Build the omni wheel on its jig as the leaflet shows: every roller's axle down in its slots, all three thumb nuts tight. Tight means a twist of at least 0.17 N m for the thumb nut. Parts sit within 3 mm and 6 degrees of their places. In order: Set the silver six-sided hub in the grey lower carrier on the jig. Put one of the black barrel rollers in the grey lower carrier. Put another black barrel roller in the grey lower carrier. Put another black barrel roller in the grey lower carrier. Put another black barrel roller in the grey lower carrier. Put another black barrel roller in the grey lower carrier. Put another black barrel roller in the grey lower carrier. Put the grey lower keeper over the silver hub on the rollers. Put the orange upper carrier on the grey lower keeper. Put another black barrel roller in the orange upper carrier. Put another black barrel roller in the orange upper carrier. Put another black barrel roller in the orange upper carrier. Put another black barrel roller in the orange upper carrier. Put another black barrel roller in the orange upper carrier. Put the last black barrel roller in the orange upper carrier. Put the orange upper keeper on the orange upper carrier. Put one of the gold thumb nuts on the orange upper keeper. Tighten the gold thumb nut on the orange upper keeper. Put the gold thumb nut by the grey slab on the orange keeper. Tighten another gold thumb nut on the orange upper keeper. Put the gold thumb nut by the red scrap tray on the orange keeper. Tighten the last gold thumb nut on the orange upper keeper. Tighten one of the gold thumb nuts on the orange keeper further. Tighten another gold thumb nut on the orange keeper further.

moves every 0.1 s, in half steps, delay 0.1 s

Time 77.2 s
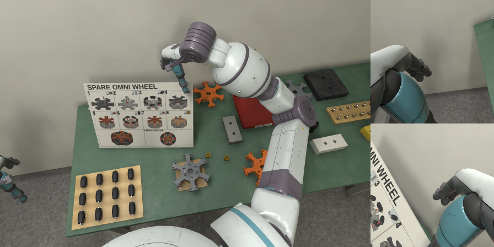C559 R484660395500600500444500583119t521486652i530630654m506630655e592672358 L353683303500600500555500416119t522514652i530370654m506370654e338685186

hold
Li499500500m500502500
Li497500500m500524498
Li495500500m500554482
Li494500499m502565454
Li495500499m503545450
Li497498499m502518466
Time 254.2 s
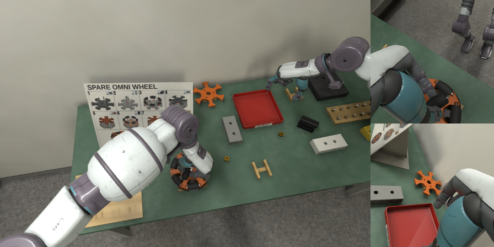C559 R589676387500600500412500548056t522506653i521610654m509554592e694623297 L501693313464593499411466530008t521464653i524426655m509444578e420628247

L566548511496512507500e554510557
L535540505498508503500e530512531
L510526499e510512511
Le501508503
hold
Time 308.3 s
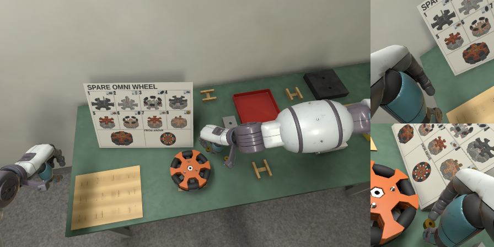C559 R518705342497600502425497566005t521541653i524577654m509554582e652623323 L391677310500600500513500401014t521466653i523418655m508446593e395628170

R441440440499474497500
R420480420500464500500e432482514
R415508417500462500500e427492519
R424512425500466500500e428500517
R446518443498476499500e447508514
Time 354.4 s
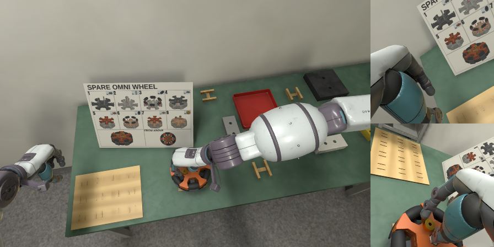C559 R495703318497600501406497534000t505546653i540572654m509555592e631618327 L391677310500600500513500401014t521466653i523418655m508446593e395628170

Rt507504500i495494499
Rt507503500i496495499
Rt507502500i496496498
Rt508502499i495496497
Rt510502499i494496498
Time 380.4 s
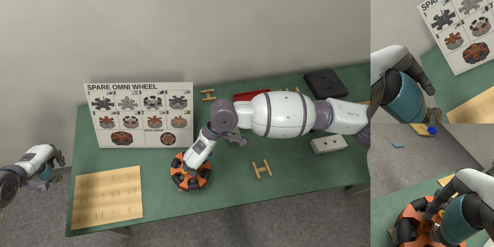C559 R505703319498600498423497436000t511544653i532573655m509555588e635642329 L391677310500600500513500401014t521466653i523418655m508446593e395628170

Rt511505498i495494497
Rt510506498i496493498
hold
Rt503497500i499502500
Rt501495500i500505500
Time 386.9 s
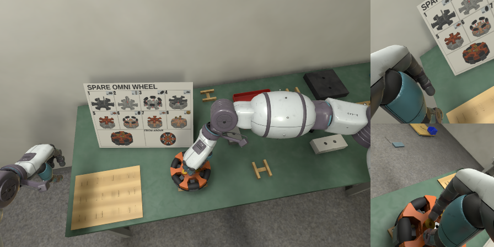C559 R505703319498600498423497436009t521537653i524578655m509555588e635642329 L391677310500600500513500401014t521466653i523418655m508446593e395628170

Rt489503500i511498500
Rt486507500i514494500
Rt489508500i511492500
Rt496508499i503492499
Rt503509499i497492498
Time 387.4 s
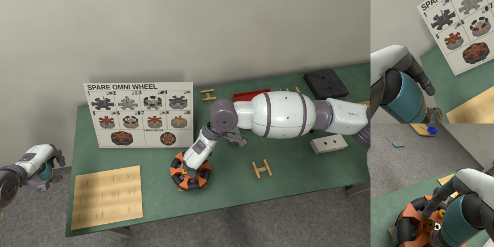C559 R505703319498600498423497436003t506541653i539574655m509555588e635642329 L391677310500600500513500401014t521466653i523418655m508446593e395628170

Rt507509499i494491498
Rt508505500i496494499
Rt507503500i496495499
Rt507503500
Rt508503499i495496497
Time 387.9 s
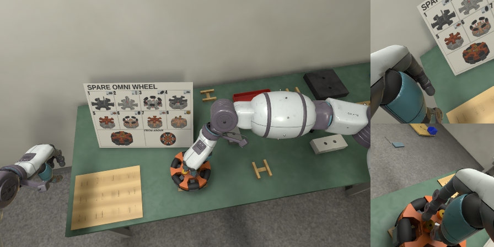C559 R505703319498600498423497436000t509547653i536570655m509555588e635642329 L391677310500600500513500401014t521466653i523418655m508446593e395628170

Rt509503499i494496497
Rt511503498i494496497
Rt511504499i494495498
Rt510506498i495493498
Rt509507498
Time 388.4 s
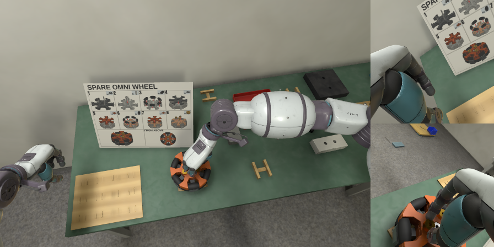C559 R505703319498600498423497436003t515541653i528575655m509555588e635642329 L391677310500600500513500401014t521466653i523418655m508446593e395628170

Rt505499500i498500500
Rt503496500i499503500
Rt502495500i500505500
Rt498497500i503503500
Rt491501500i508500500
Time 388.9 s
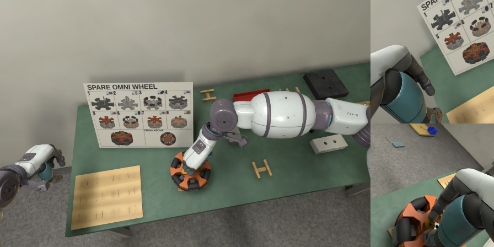C559 R505703319498600498423497436011t521536653i524579655m509555588e635642329 L391677310500600500513500401014t521466653i523418655m508446593e395628170

Rt486505500i513495500
Rt487508499i513492499
Rt493508499i507492499
Rt501508500i500492499
Rt506509500i495492499
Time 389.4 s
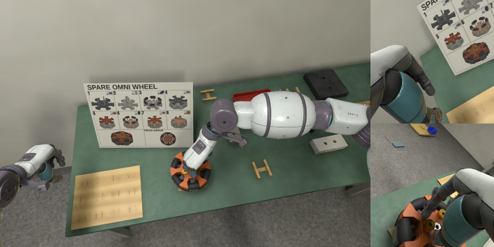C559 R505703319498600498423497436000t505543652i540572655m509555588e635642329 L391677310500600500513500401014t521466653i523418655m508446593e395628170

Rt507508500i494492498
Rt507504500i495494498
Rt507503500i496495498
Rt509503499i496495497
Rt509503498i495495497
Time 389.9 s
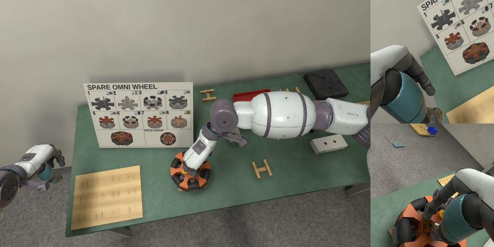C559 R505703319498600498423497436000t508546653i536571655m509555588e635642329 L391677310500600500513500401014t521466653i523418655m508446593e395628170

Rt510503498i494495497
Rt510504498i494494497
Rt510505498i495493497
Rt509506498i496493498
hold
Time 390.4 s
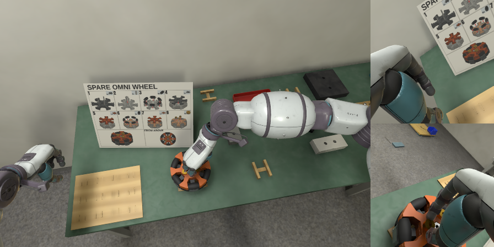C559 R505703319498600498423497436004t517541653i527575655m509555588e635642329 L391677310500600500513500401014t521466653i523418655m508446593e395628170

Rt503498500i498502500
Rt501495500i499505500
Rt499496500i501504500
Rt493499500i506501500
Rt488503500i512497500
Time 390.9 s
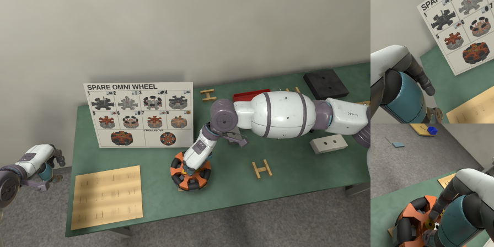C559 R505703319498600498423497436011t521536653i524579655m509555588e635642329 L391677310500600500513500401014t521466653i523418655m508446593e395628170

Rt486507500i513493500
Rt490509500i509492500
Rt498508500i502492499
Rt505509499i497492498
Rt508508499i495492498
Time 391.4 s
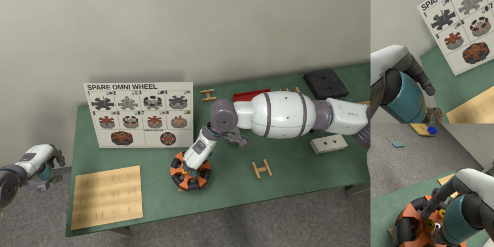C559 R505703319498600498423497436000t505544653i539571655m509555588e635642329 L391677310500600500513500401014t521466653i523418655m508446593e395628170

Rt507504500i495494499
hold
Rt507503500i496495498
Rt508503499i495496497
Rt510503498i495496497
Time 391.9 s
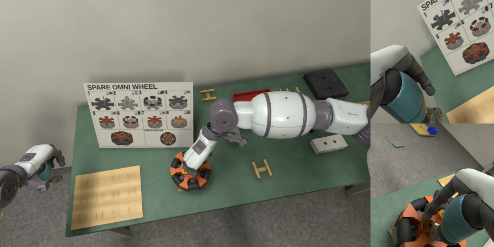C559 R505703319498600498423497436000t509546653i535570655m509555588e635642329 L391677310500600500513500401014t521466653i523418655m508446593e395628170

Rt511503498i494495497
Rt511505498i494494498
Rt510506498i495493498
Rt509507498i497493498
Rt504499500i498501500
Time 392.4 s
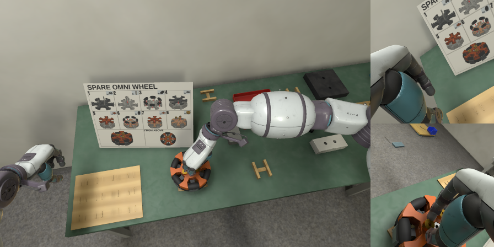C559 R505703319498600498423497436004t518540653i526575655m509555588e635642329 L391677310500600500513500401014t521466653i523418655m508446593e395628170

Rt502496500i500504500
Rt501495500i501505500
R501500498t497497500i504503500
Rt490501500i509499500
Rt486506500i513494500
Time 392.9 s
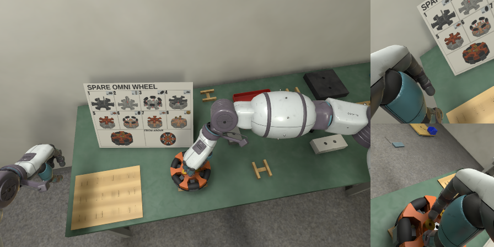C559 R505703319498600498423497436012t519535653i527580655m509555588e635642329 L391677310500600500513500401014t521466653i523418655m508446593e395628170

Rt487509499i511492499
Rt494509500i505492499
Rt502509500i499492499
Rt507509499i495491498
Rt509505500
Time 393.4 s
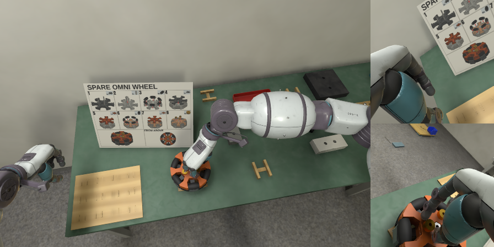C559 R505703319498600498423497436000t505546653i539570655m509555588e635642329 L391677310500600500513500401014t521466653i523418655m508446593e395628170

Ri496494498
Rt508503500i496495498
Rt508503499i495495498
Rt509503499i494495498
Rt510503498i494495497
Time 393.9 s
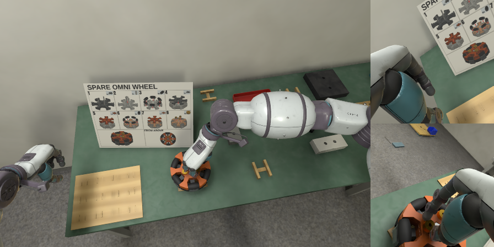C559 R505703319498600498423497436000t510545653i535572655m509555588e635642329 L391677310500600500513500401014t521466653i523418655m508446593e395628170

Rt510504498i494494497
Rt510505498i495494497
Rt509507498i496493498
Rt505499500i497500500
Rt503497500i499503500
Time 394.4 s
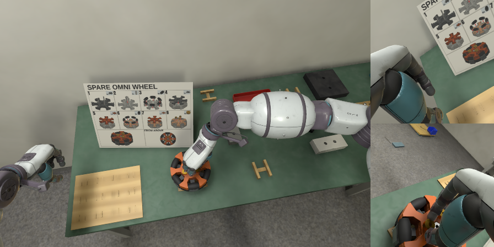C559 R505703319498600498423497436004t519540653i525575655m509555588e635642329 L391677310500600500513500401014t521466653i523418655m508446593e395628170

Rt501495500i500504500
Rt498497500i502503500
Rt492500500i507501500
Rt487505500i512496500
Rt486508500i513493500
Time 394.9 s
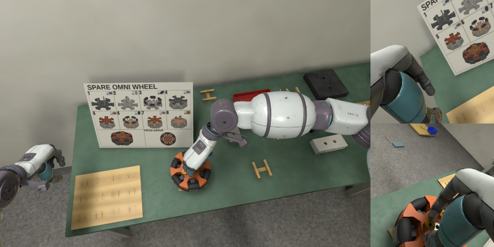C559 R505703319498600498423497436010t515536653i529579655m509555588e635642329 L391677310500600500513500401014t521466653i523418655m508446593e395628170

Rt492508499i508492499
Rt499508499i501492499
Rt506509499i496492498
Rt508508499i495492498
Rt507504500i496495498
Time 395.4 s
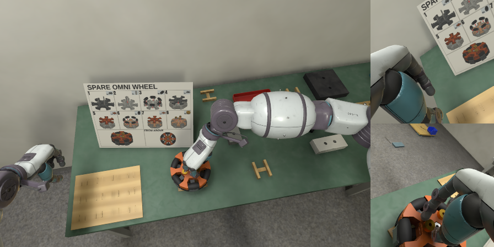C559 R505703319498600498423497436000t507547653i538569654m509555588e635642329 L391677310500600500513500401014t521466653i523418655m508446593e395628170

Rt507503500i496495498
Rt508502500i496496498
Rt509502499i495496498
Rt510503499i494496498
Rt510504499i494495498
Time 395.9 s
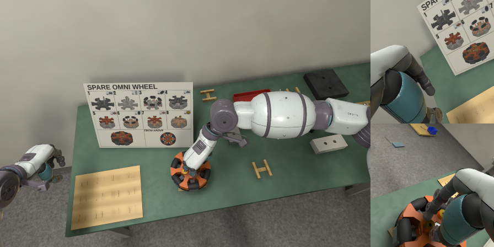C559 R505703319498600498423497436000t510545653i534572655m509555588e635642329 L391677310500600500513500401014t521466653i523418655m508446593e395628170

Rt511505498i495494497
Rt510506498i495493498
Rt509507498i497493498
Rt504498500i498501500
Rt502495500i500504500
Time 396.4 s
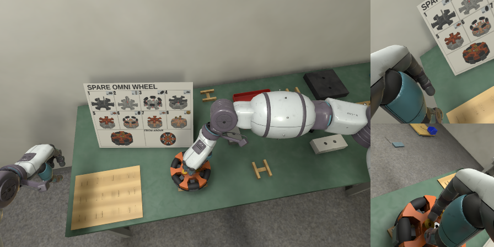C559 R505703319498600498423497436005t520540653i524575655m509555588e635642329 L391677310500600500513500401014t521466653i523418655m508446593e395628170

Rt500496500i501505500
Rt495498500i505502500
Rt489503500i511498500
Rt486507500i513493500
Rt489508499i511492499
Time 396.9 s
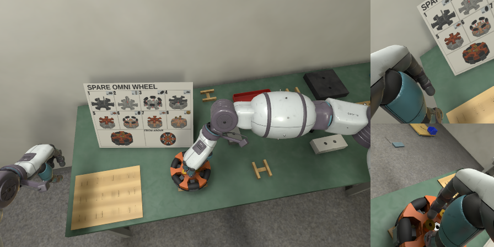C559 R505703319498600498423497436010t515536653i530579655m509555588e635642329 L391677310500600500513500401014t521466653i523418655m508446593e395628170

Rt496508499i504493499
Rt503508500i497492499
Rt507509499i494491498
Rt508505500i495494498
hold
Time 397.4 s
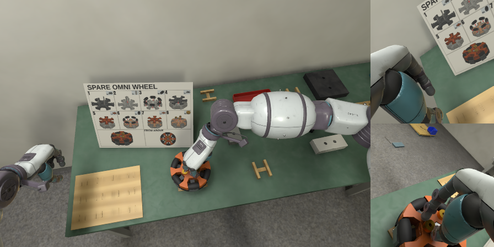C559 R505703319498600498423497436000t507547653i537570655m509555588e635642329 L391677310500600500513500401014t521466653i523418655m508446593e395628170

Rt508503500i496495498
Rt508503499i495495498
Rt510503499i495495498
Rt510503498i494495497
Rt510504498i494494497
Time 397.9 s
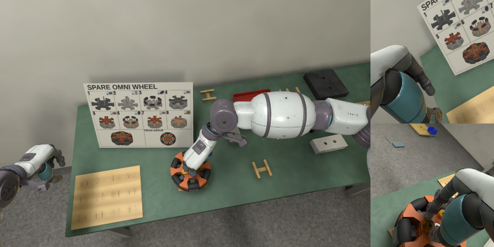C559 R505703319498600498423497436000t511544653i533573655m509555588e635642329 L391677310500600500513500401014t521466653i523418655m508446593e395628170

Rt510506498i495493497
Ri497493498
Rt504499500i498501500
Rt502496500i499503500
Rt502495500i500504500
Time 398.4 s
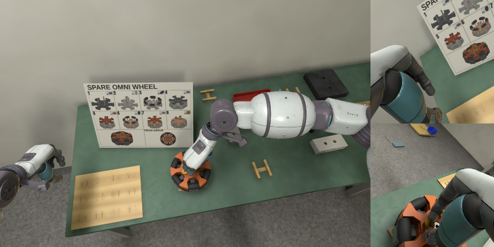C559 R505703319498600498423497436005t519539653i524576655m509555588e635642329 L391677310500600500513500401014t521466653i523418655m508446593e395628170

R500500500t498497500i503503500
Rt491501500i508500500
Rt486506500i512495500
Rt486509500i512492500
Rt493508499i507492499
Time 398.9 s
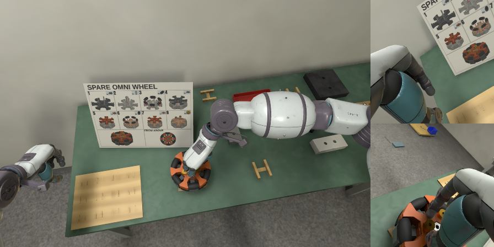C559 R505703319498600498423497436006t509539653i535576655m509555588e635642329 L391677310500600500513500401014t521466653i523418655m508446593e395628170

Rt501508499i500492498
Rt507508499i496492498
Rt508508499i495492498
Rt507504500i496495499
Rt506503500
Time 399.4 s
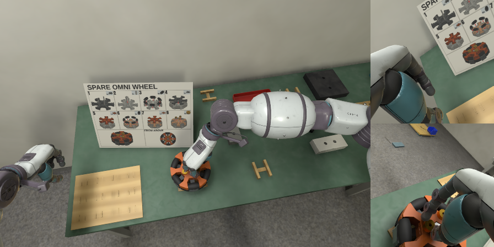C559 R505703319498600498423497436000t508548653i537569654m509555588e635642329 L391677310500600500513500401014t521466653i523418655m508446593e395628170

Rt506503500
Rt506503500i496495498
Rt506503500
Rt507503499
Ri497495498
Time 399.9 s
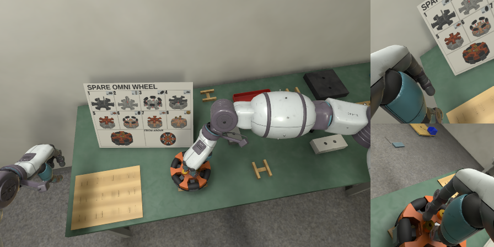C559 R505703319498600498423497436000t509545653i535571655m509555588e635642329 L391677310500600500513500401014t521466653i523418655m508446593e395628170

Rt507504499
hold
Rt503505499i499495498
Rt499500500i501500499
Rt497496500i503503499
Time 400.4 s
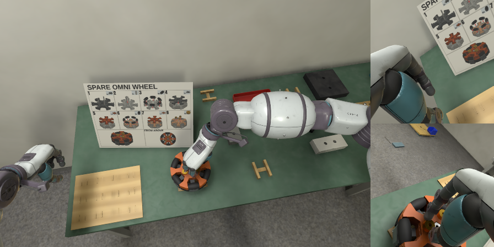C559 R505703319498600498423497436000t511543653i533573655m509555588e635642329 L391677310500600500513500401014t521466653i523418655m508446593e395628170

Rt499495500i502504500
Rt503494500i497504500
Rt508495500i493505500
Rt510496500i490504500
Rt499500500i501500500
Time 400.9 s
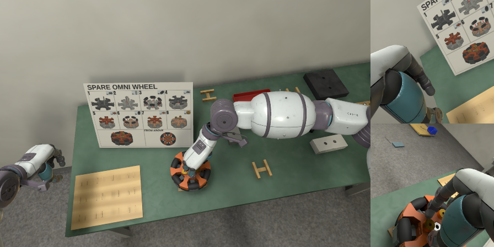C559 R505703319498600498423497436009t513537653i531578655m509555588e635642329 L391677310500600500513500401014t521466653i523418655m508446593e395628170

Rt501500500i499500500m500500502
Rt504499500i496501500m499500505
hold
Rt504505500i497499500
Rt501505500i499496500m500500501
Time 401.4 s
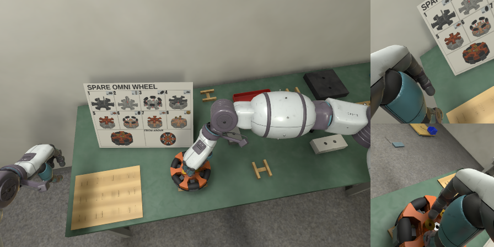C559 R505703319498600498423497436012t520535653i524581655m508555592e635642329 L391677310500600500513500401014t521466653i523418655m508446593e395628170

hold
Rt500499500i500496500
Ri500498500
Rt501504499i501497499m500500499
Rm500500496
Rt501505499i500498499
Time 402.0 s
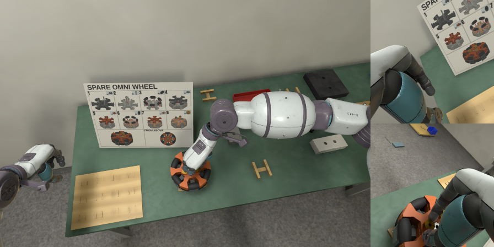C559 R505703319498600498423497436007t521538653i524576655m508555592e635642329 L391677310500600500513500401014t521466653i523418655m508446593e395628170

Rm500500496
Rm500500496
hold
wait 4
Ri500497499m500500499
Rt500505499m500500498
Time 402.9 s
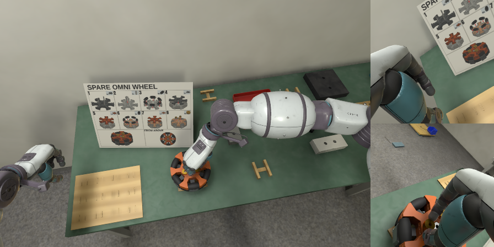C559 R505703319498600498423497436007t521538653i524577654m508555585e635642329 L391677310500600500513500401014t521466653i523418655m508446593e395628170

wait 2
Rt501505499i501496499m500500499
hold
Rm500500499
hold
Rm500500499
hold
Rt501506499m500500499
Rt501504499m500500502
Rt500496500i501504500m500500503
Rt498495500i502505500m500500504
Rt493498500i506503500m500500504
Rt487503500i511497500
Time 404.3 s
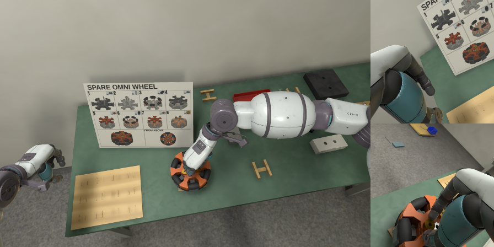C559 R505703319498600498423497436011t521536653i525580654m508555586e635642329 L391677310500600500513500401014t521466653i523418655m508446593e395628170

Rt485508500i513492500m500500502
Rt490509500i510491500m500500502
Rt498509500i503492500
Rt505509499i497492498m500501502
Rt508508499i494492498
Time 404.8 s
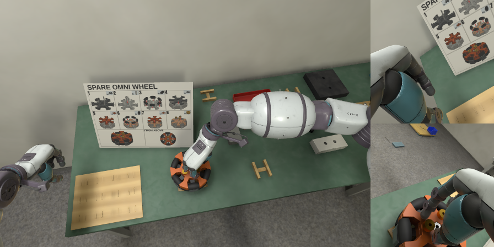C559 R505703319498600498423497436000t504544653i541571655m508555590e635642329 L391677310500600500513500401014t521466653i523418655m508446593e395628170

Rt507504500i495494498
Rt507502500i496495498
Rt508502500i496496498m500500501
Rt509502499i495496498
Rt510502499i494496498
